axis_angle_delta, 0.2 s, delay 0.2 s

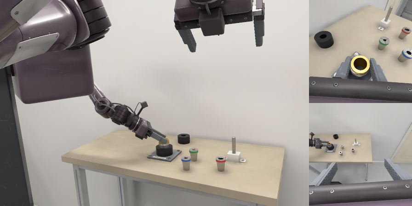R 276 -410 446, 69 44 -57, 54 -84 2, 110. L 475 113 75, 73 -39 -57, -47 -88 1, 42. Base. Camera -98 -751 434, 52 83 -19, 84 -54 -7

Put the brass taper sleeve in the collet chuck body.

right position: 6.2 2.1 -6.7; rotation: -0.34 0.86 -0.38 4.0; gripper: 7.2
left position: 0.0 0.1 -0.3; rotation: 0.75 0.66 0.00 0.5; gripper: 5.6
base: 0.0 0.0 0.0
